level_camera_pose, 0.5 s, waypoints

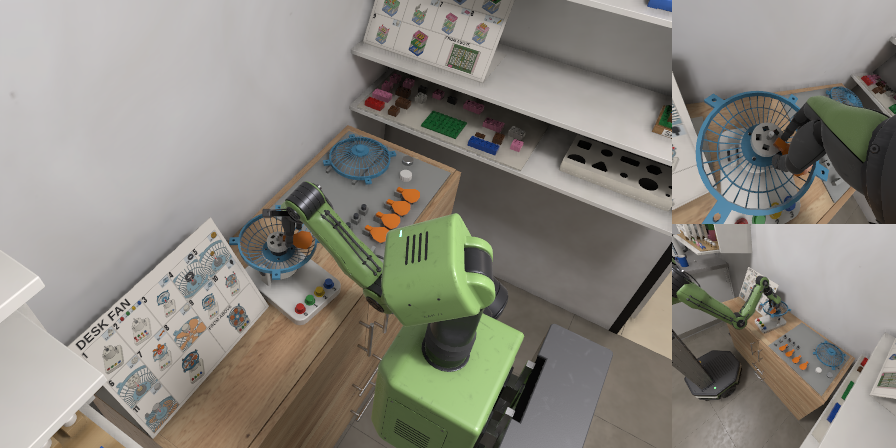R -115 1062 909, -12 98 -15, -15 14 98, 15, tips 15 26 124, 15 68 125, 6 43 74, -10 40 66. Base. Camera 2041, 1 74 67, 100 -1 0
R471765477488598485485514598015t500500500i500500500m500500500r500500500 B500500500

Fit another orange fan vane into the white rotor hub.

R473765474489598485482513597015m500500499
